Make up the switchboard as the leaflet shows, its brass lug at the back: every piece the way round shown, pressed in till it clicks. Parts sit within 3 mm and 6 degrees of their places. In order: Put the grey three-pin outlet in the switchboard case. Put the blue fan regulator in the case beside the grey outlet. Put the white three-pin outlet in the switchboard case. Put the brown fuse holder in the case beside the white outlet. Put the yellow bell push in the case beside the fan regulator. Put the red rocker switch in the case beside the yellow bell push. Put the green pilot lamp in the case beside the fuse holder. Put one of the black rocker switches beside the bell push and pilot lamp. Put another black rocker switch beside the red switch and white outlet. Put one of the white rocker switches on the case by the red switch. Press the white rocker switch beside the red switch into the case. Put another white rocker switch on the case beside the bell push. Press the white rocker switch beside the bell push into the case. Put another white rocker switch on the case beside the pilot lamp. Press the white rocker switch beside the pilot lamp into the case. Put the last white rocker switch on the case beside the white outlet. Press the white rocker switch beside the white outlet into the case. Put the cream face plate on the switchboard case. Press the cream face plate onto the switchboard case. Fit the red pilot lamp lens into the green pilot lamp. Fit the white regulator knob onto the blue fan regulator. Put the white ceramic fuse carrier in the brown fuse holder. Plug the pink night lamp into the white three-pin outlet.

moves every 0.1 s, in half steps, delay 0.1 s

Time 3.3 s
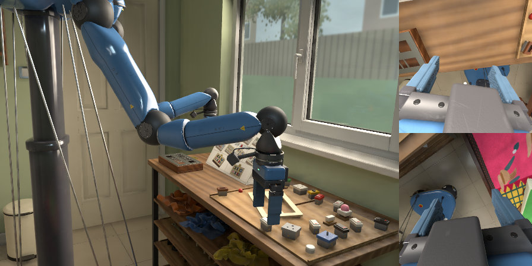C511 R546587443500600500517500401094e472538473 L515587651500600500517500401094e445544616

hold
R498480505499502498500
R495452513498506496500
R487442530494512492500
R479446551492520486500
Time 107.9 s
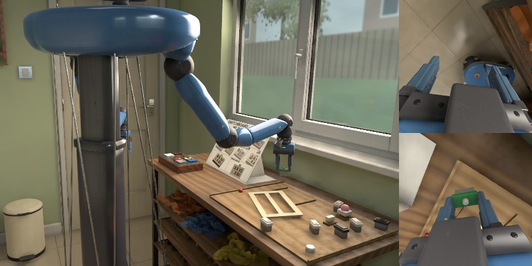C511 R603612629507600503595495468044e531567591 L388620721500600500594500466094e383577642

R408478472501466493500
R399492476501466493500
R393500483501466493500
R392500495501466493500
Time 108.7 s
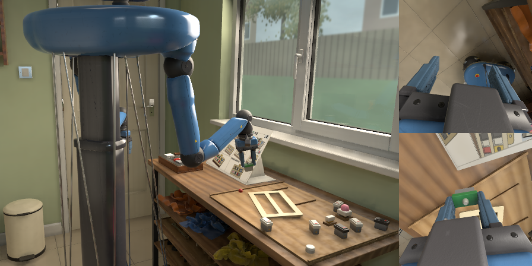C511 R559608627515598511597483517044e496585576 L388620721500600500594500466094e383577642

R416502571501472502500
R425502581501474502500
R431502589500476504500
R437500593500478504500
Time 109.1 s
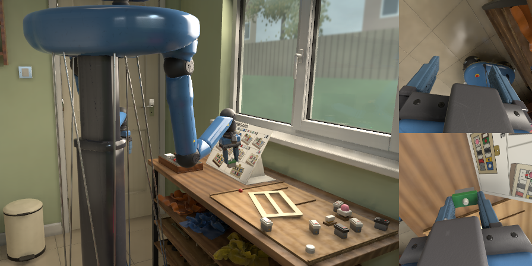C511 R541609643512598513592484536044e491585577 L388620721500600500594500466094e383577642

R441500597499482503500
R444500598497484503500
R447500599496488506500
R448500599496492506500
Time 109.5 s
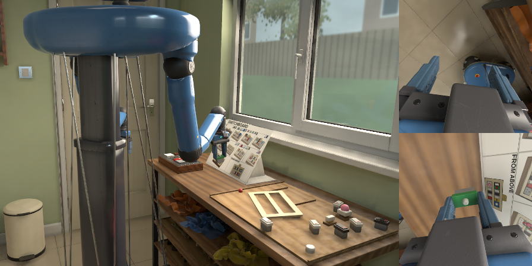C511 R528609664507599512587488548044e493583588 L388620721500600500594500466094e383577642

R447500599495496504500
R446500598495498504500
R442498595495498504500
R439498592493500503500
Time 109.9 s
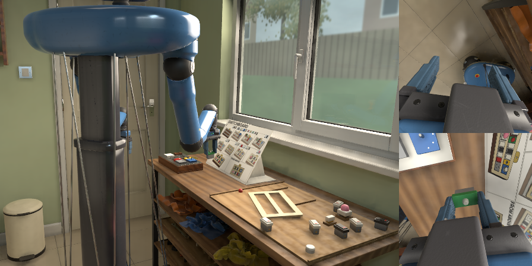C511 R517609686503600508586493551044e494576605 L388620721500600500594500466094e383577642

R433500588493500503500
R427500582495500503500
R417498573496500502500
R412498562498500501500
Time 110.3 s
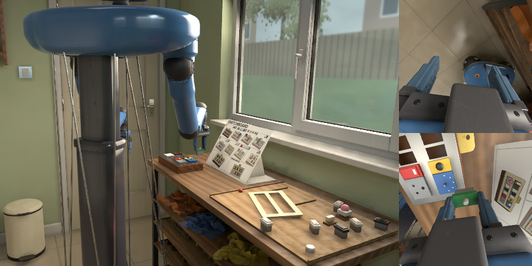C511 R501609704501600502586498552044e491565623 L388620721500600500594500466094e383577642

R414498544498500501500
R428498526498500501500
R458500513498500501500
R486500504
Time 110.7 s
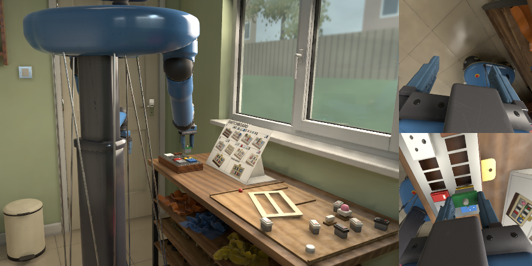C511 R484609713501600500586499552044e483557632 L388620721500600500594500466094e383577642

hold
hold
hold
hold
B504505500
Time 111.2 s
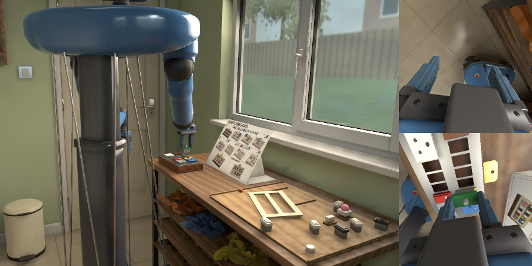C511 R484609713501600500586499552044e483556633 L388620721500600500594500466094e383577642

B512514500
B519522500
B522526500
B523526500
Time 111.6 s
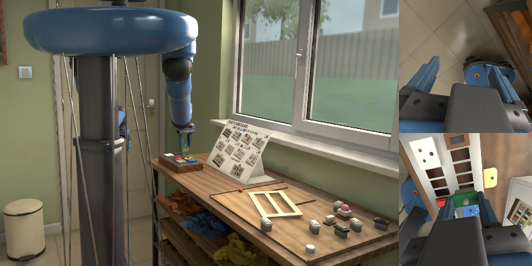C511 R481609718501600501586499552044e479556639 L385619726500600501594500466094e380577649

B520523501
B513516501
B505506500
hold
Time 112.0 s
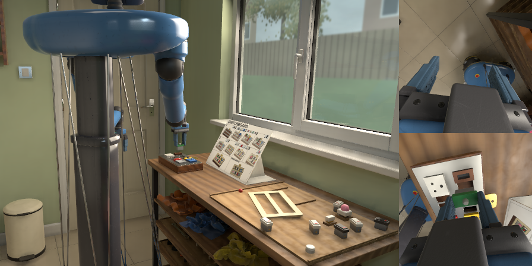C511 R473610732501600499585499552044e473556651 L378621739500600499594500466094e373577660

hold
hold
hold
hold
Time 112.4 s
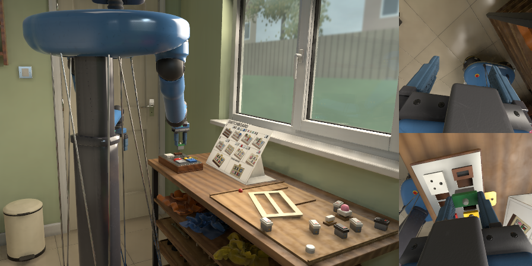C511 R474609730501600500586499552044e473556651 L379620738500600500594500466094e374577660

hold
hold
hold
hold
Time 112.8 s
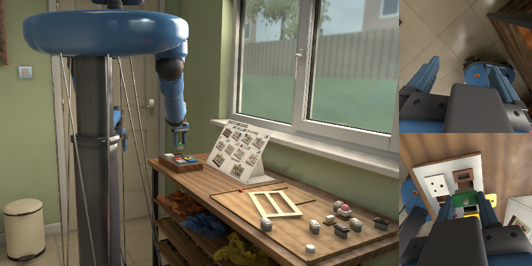C511 R474609731501600500586499552044e473556651 L378621739500600500594500466094e373577660

R501508502
R503518503501502502500
R503520501
R500520500
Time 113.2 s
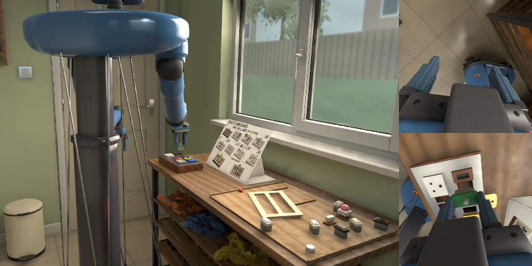C511 R474611731500600500586500551044e473556651 L378620738500600500594500466094e373577660

R499512498
hold
hold
hold
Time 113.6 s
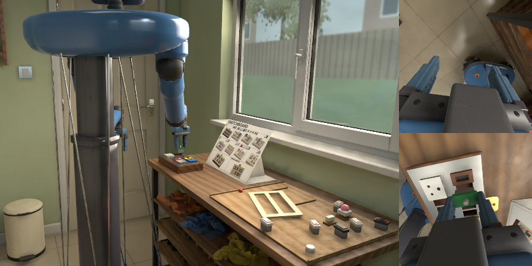C511 R474614731500600500586500551044e473556651 L378620738500600500594500466094e373577660

hold
hold
R500500500
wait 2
R498508501498498501500
R498516501
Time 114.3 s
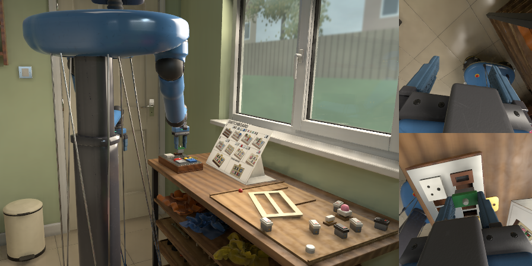C511 R474614731500600500586500551044e473556651 L378620738500600500594500466094e373577660

R498518501
R500518500
R499518498
R499516498
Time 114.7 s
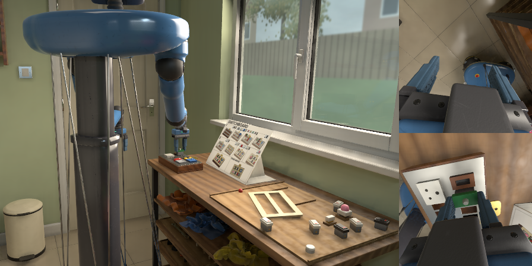C511 R474619731500600499586501552044e473555652 L378620738500600500594500466094e373577660

hold
hold
R500500500
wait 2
R500506500
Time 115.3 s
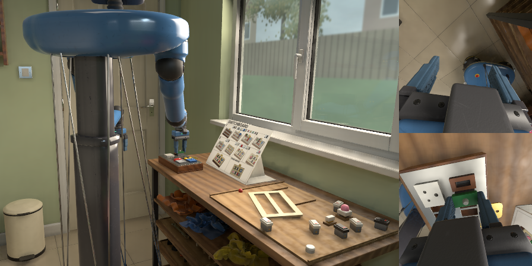C511 R474620731500600500586500552044e473555652 L378620738500600500594500466094e373577660

R500514500
R500518500
R500520500
R500522500
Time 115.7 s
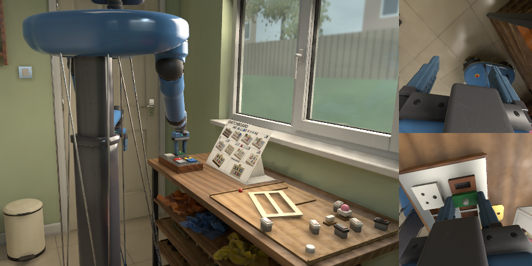C511 R474623731500600500586500552044e473555652 L378620738500600500594500466094e373577660

R500524500
R500522500
hold
hold
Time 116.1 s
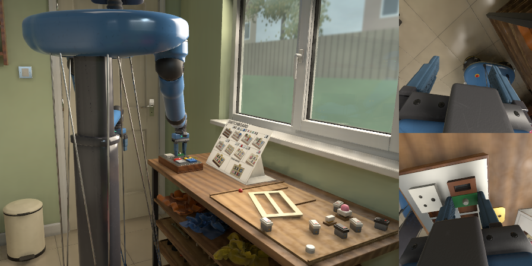C511 R474625731500600500586500552044e473554653 L378620738500600500594500466094e373577660

R500506500
R500500500
R500496500
hold
R500494500
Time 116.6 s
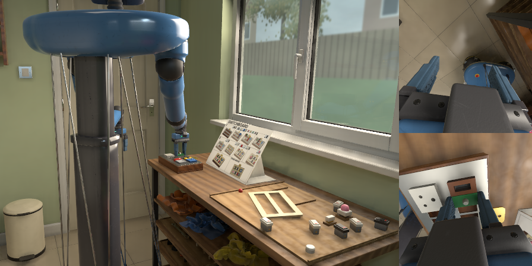C511 R474625731500600500586500552044e473555652 L378620738500600500594500466094e373577660

hold
hold
R500494500500500500514
R500494500500500500511
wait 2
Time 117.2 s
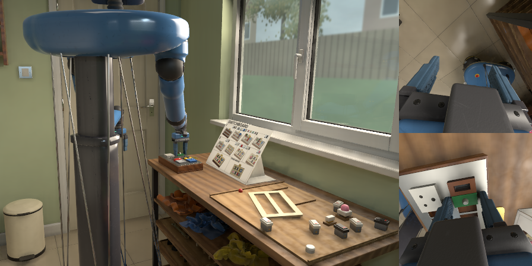C511 R474624731500600500586500552056e473555652 L378620738500600500594500466094e373577660

R499492498
R499472498
R499456498
R499448498
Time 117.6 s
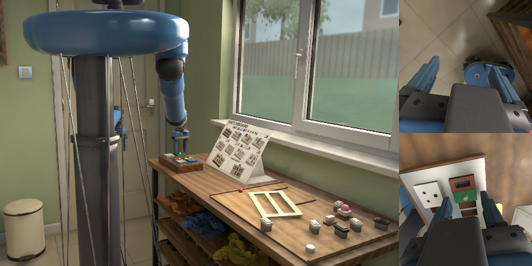C511 R474619731500600500586500552055e473555652 L378620738500600500594500466094e373577660

R500458500
R500480500
hold
hold
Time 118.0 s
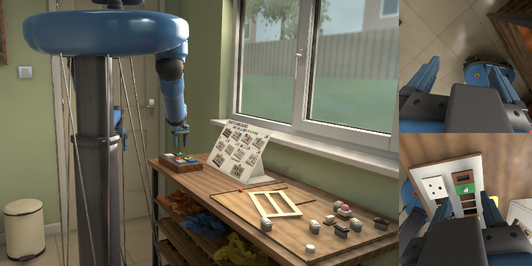C511 R474613731500600500586500552055e473556651 L378620738500600500594500466094e373577660

hold
B495494500
B486485500
B478475500
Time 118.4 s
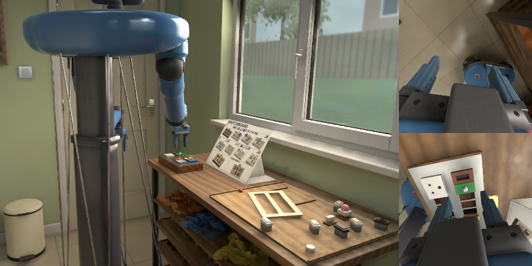C511 R475613730500600499586500552055e474555650 L379621737500600499594500466094e374577659

B472469500
B469466500
B471467500
B476473500
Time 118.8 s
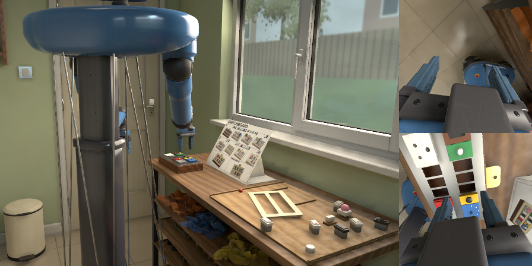C511 R484612712500600500586500552055e482555635 L388620719500600500594500466094e382577644

B484482500
B493492500
hold
hold
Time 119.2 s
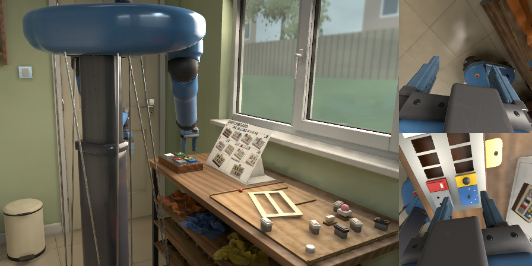C511 R488612704500600500586500552055e487556625 L393620712500600500594500466094e388577634

hold
hold
hold
R519498474502506499500
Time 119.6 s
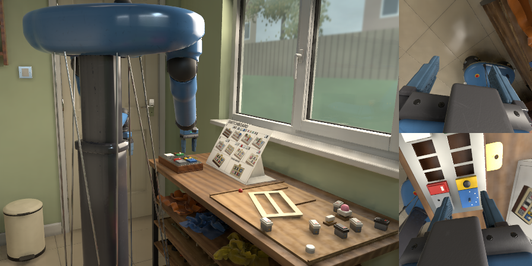C511 R488613705500600500586500552055e487555625 L392620712500600500594500466094e387577634

R535498451503512501500
R548500432504518500500
R556500421504522500500
R561500413504522500500
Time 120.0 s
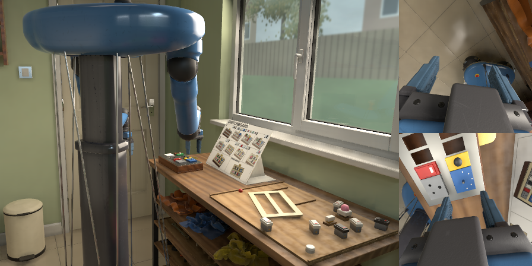C511 R496613694500600502590499543055e490565616 L392621712500600500594500466094e388577634

R562500410504522498500
R562502410504522498500
R563502412504522500500
R563500412504524498500
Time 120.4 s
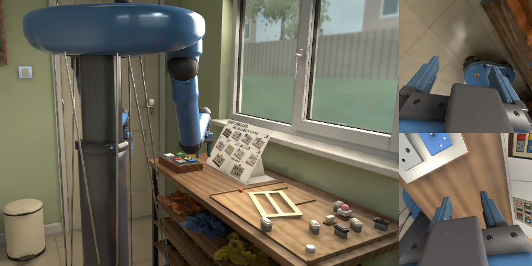C511 R510613674501600506596497527055e494576598 L392620712500600500594500466094e388577634

R563500412504524498500
R564500409504522498500
R564500409504522498500
R565500411503524497500
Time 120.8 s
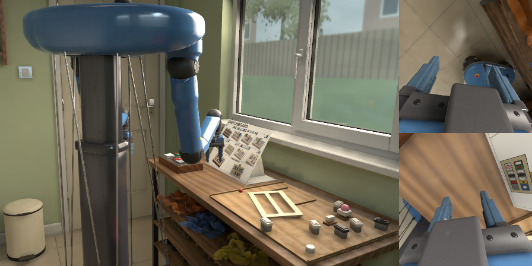C511 R524612655503599510599496510055e495583581 L392620712500600500594500466094e388577634

R563500412501524497500
R563500412501522497500
R564502409500522496500
R564502409498522496500
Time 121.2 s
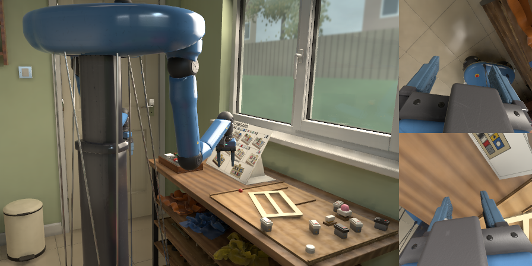C511 R538613635506599511600495492055e494585569 L392620712500600500594500466094e388577634

R562500410499522498500
R564500409497524499500
R564500409497524497500
R564500409497522497500
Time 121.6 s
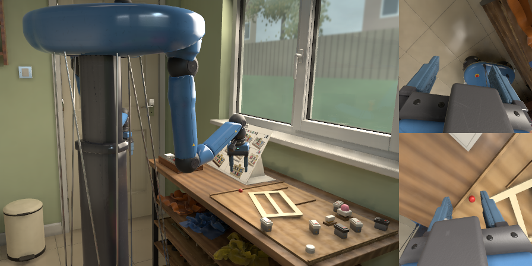C511 R552613615509599509597494475055e491586562 L392620712500600500594500466094e388577634

R564500409497522497500
R564500409497524499500
R564500409497524499500
R564500409497522499500
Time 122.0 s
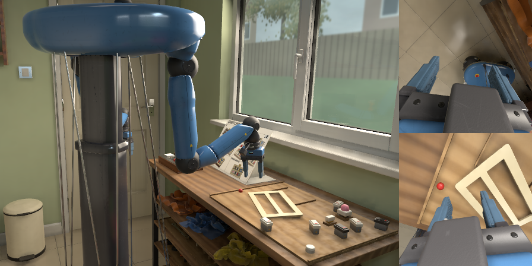C511 R565613595511599507591493459055e492586560 L392620712500600500594500466094e388577634

R564500409497522499500
R564500409496524500500
R562500410496524500500
R564500409496522502500
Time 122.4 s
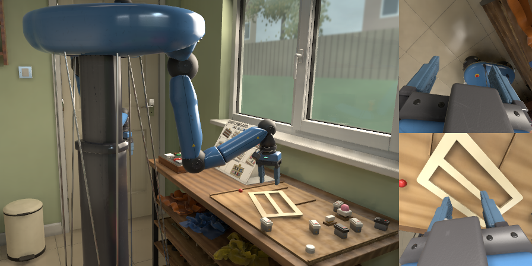C511 R579613575511599503582492444055e499585560 L392620712500600500594500466094e388577634

R564500409497522503500
R561500408499524503500
R561500408499524503500
R562498410498522505500
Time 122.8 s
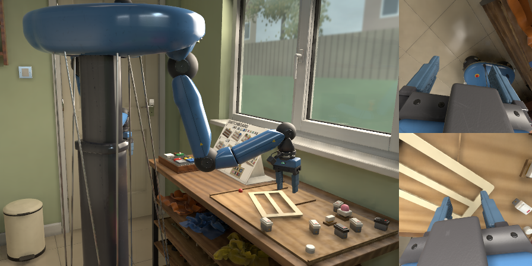C511 R592613555509600501571494430055e510583557 L392620712500600500594500466094e388577634

R562498410498522505500
R564498409500522504500
R562500410500522504500
R560500411500522504500
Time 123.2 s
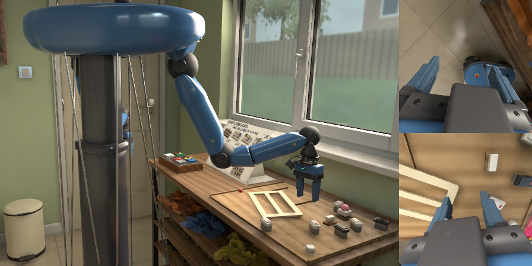C511 R606613536505600500559497419055e526577551 L392620712500600500594500466094e388577634

R561498413500522504500
R558498416501522502500
R555502422501520502500
R545508435501516502500
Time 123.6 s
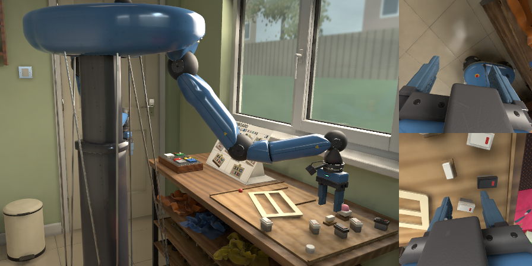C511 R619614517501600500545500411055e541567541 L392620712500600500594500466094e388577634

R535510451500512500500
R519506474498508501500
R505500491
hold
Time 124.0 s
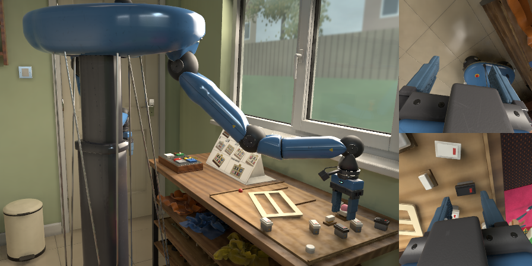C511 R625615508499600500538501407055e549557535 L392620712500600500594500466094e388577634

hold
R500520500
R500540500501500497500
R498542501
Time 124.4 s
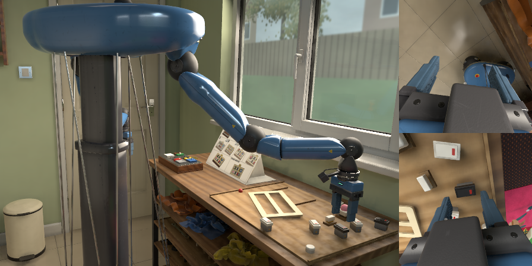C511 R625618508500600500538500407055e549557535 L392620712500600500594500466094e388577634

R500536500
R500530500
R498524501
R500514500
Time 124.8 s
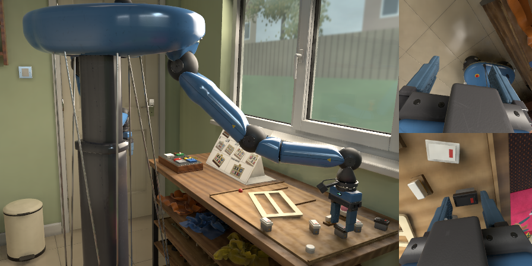C511 R625626508501600500538500407055e549557535 L392620712500600500594500466094e388577634

R500504500
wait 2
R500500500500500500460
R500500500500500500460
R500500500500500500460
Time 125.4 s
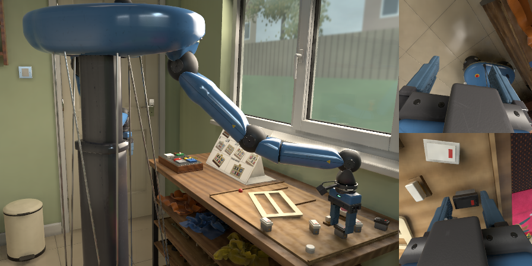C511 R624627508501600500538500407055e549557535 L392620712500600500594500466094e388577634

hold
R500500500500500500490
R500500500500500500490
R500486500500500500490
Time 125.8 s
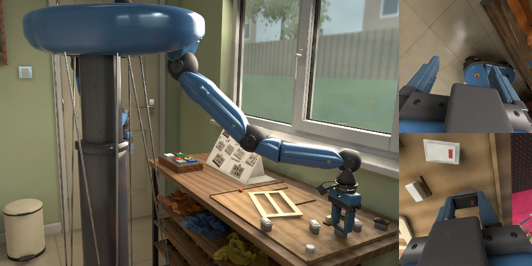C511 R625627508501600500538500407044e550557535 L392620712500600500594500466094e388577634

R500462500499500498500
R495442509498498496500
R485430525498494496500
R471434542498490496500
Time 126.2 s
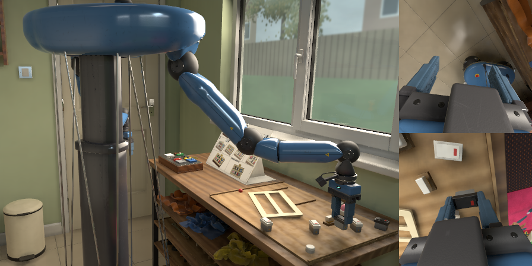C511 R624618510503600499539498408044e547560536 L392620712500600500594500466094e388577634

R459450560498486496500
R451470575498480496500
R444484583497478495500
R441494587499478494500
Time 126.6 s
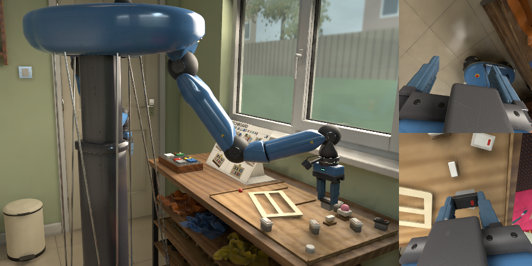C511 R614608524507600498550495413044e537569543 L392620712500600500594500466094e388577634

R442500588499478494500
R442502588499476494500
R441502591499476494500
R441500591500478496500
